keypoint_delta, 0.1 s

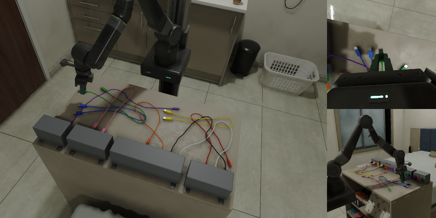R -340 816 845, -17 99 1, 2 -1 100, 14. Base. Camera 1739, 5 74 67, 100 -7 0

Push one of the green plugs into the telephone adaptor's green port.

R483500481509500500497500472 B500500500
